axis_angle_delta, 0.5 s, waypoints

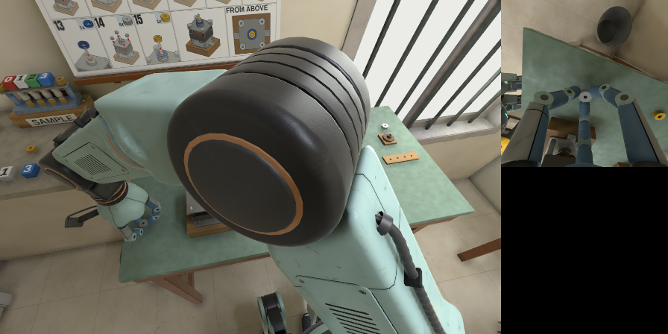R 319 409 36, 0 -1 -100, 98 -18 0, 17, tips 0 -16 147, 15 9 147, -14 8 147. Base. Camera 54 196 571, 57 -12 -81, -20 -98 0

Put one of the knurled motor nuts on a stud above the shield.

position: 2.1 -9.2 12.2; rotation: 0.00 0.02 1.00 24.8; gripper: 0.2; thumb: 0.0 0.3 -0.1; index: -0.4 -0.2 -0.2; middle: 0.3 -0.2 -0.1
